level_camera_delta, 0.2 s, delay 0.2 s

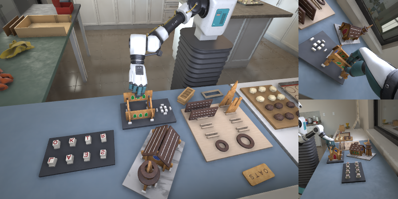R -32 510 558, -18 98 -1, 25 4 -97, 2, tips 15 39 124, 21 57 124, 4 56 123, -10 40 66, -21 39 59. Base. Camera 624, 3 70 71, 100 -4 0

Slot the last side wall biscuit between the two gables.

R499510500500500500498t500511496i500495498m500495498r500500500l500500500 B500500500
